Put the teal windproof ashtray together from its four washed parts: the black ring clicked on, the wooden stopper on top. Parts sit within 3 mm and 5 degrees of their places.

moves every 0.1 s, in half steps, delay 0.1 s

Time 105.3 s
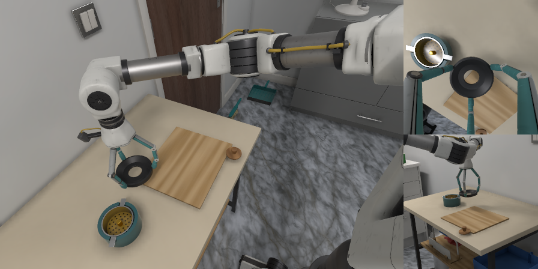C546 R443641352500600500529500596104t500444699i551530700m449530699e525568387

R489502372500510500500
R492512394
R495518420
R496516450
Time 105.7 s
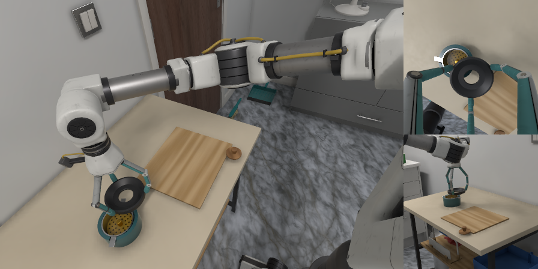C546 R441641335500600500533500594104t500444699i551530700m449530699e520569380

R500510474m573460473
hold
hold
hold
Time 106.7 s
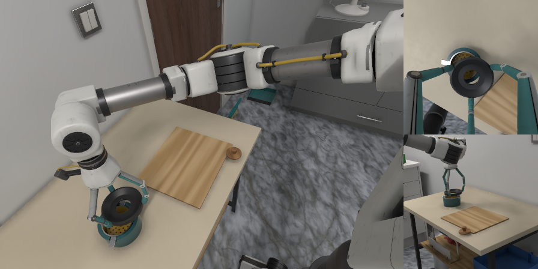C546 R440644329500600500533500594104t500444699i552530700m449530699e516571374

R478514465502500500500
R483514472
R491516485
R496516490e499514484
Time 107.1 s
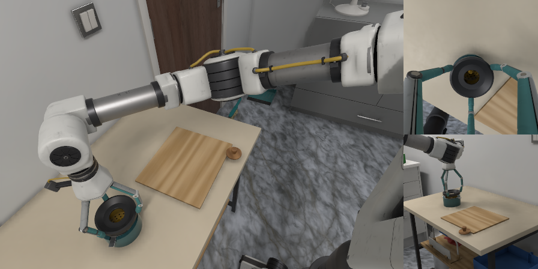C546 R436647323500600500533500594104t500444699i552530700m449530699e513571368

R499516496t500555487i426458472m573460473e502514489
R500516498
R500516498
R502514498
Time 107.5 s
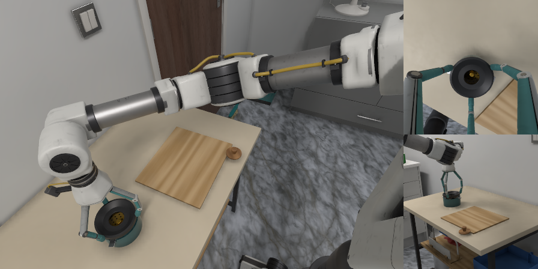C546 R436650323500600500533500594104t500444699i551531700m449531699e514573367

R502512498500500500500
R502514498
R502518498
R502522498
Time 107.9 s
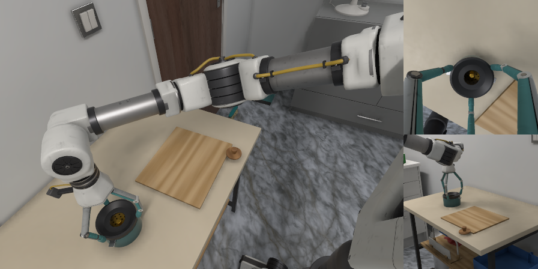C546 R436651323500600500533500594104t500445699i551531699m449531699e513573367

R502526498
R502530500t500554487i428456474m571457474
hold
hold
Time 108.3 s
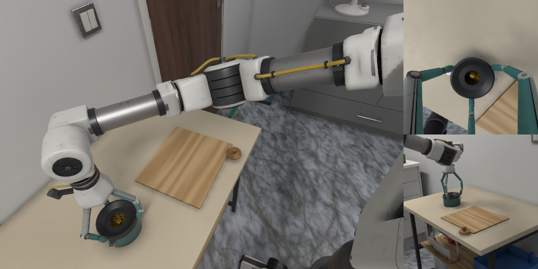C546 R436651323500600500533500594104t500446698i551532699m449532699e513573366

hold
R500516500
R502508500
R502498500
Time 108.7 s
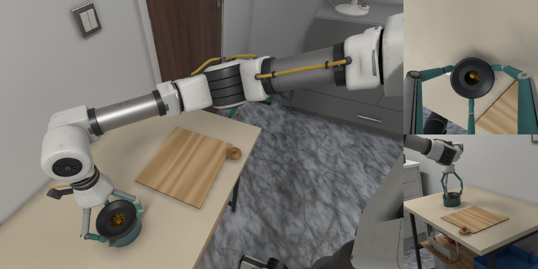C546 R436651323500600501533500594104t500446698i551532699m449532699e513573366

R502492500
R502492500
hold
R502492498
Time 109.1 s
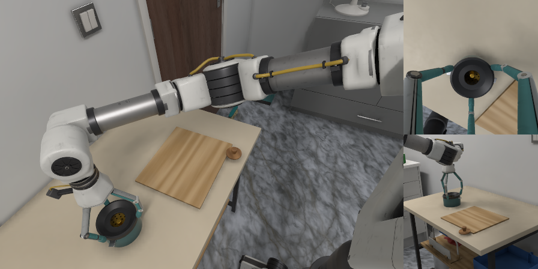C546 R436651323500600501533499594104t500446698i551532699m449531699e513573367

hold
hold
R500496498t500528497i461476494m539477494
Rt500500499i500500499m500500499
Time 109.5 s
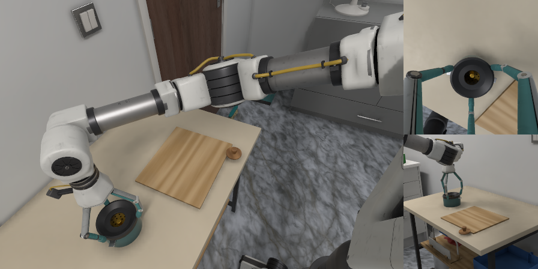C546 R436651323500600501533499594104t500446698i551532699m449531699e513573367

Rt500499500i501500500m499500500
R500498498t500499500i501501500m499501500
Rt500499500i501501500m499501500
Rt500499500i502501500m499501500
Rt500491500i506502500m495502500
Rt500491501i505501500
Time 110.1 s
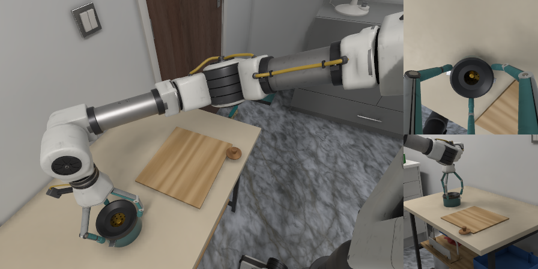C546 R436651323500600500533500594112t500441698i555534699m445533699e513573367

Rt500495501i502500500m498500500
Rt500500501i498498500m502498500
Rm502498501
R502500498
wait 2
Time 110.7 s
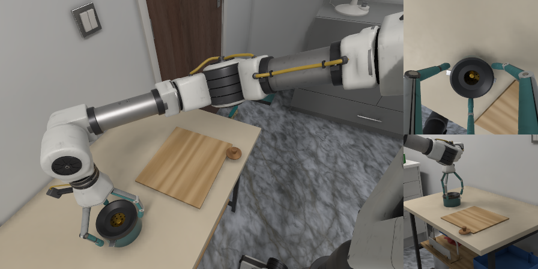C546 R436651323500600500533500594118t500435699i556533699m444533700e513573367

hold
R502480498
R506460501
R529440515505498503500
R559436535507498507500t500503500i497498500m502499500
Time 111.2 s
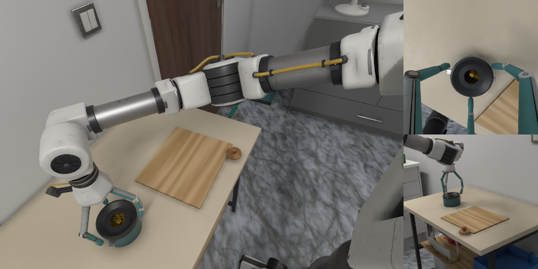C546 R436649323500600500533500594118t500435699i556533699m444533700e513572368

R586442553510498509500t500509500i492495500m507496500
R602454564510498509500t500513500i489493500m510494500e578498601
R611468571512496508500t500513500i489494500m510494500e587502597
R614478572512496508500t500512500i489494500m510494500
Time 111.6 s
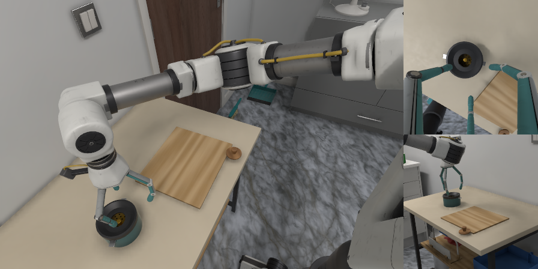C546 R447639331495600505532497595101t500444699i549528699m450529700e522570382

R615482572512496508500t500512500i489494500m510494500
R615488572511496506500t500512500i490494500m510494500
R615492572511496506500t500512500i490494500m510494500
R615496572512496508500t500512500i490494500m511494500
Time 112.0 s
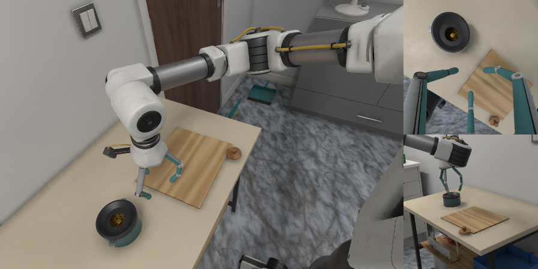C546 R468636346488599512530492595066t500462699i534519699m464520700e543569401

R615498572510496509500t500512500i490494500m511494500
R615500572510496509500t500505500i496498500m510494500
R615502572512498508500t500504500i496498500m505497500
R614504572512498508500t500505499i495497499m505497498
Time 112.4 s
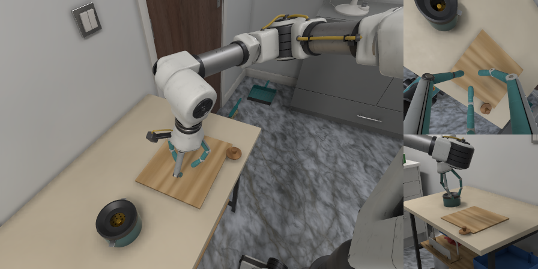C546 R487636359482597517528488595040t500474699i524514699m478513700e564566412

R614506572512498508500t500519495i478487493m521488492
R615508572509496507500t500501500i499500500m501499500
R614510572507498505500t500493502m494504503
R612514573
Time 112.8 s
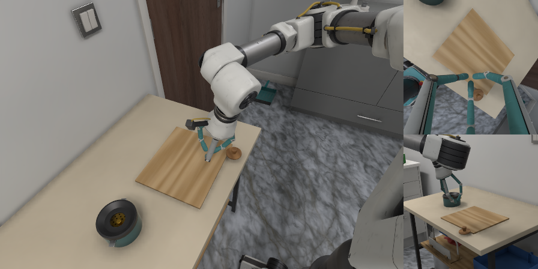C546 R503637371477595522528485595011t500487697i510506696m491505695e583562417

R600516566i503502501
R587516558i501500501m499500500
R566514544
R548512531
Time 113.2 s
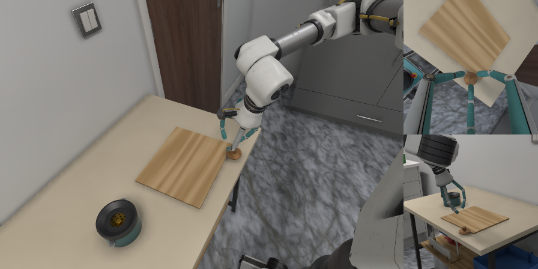C546 R522640384476594523528484595035t500476699i521512699m480512700e612552417

R527506516
hold
hold
hold
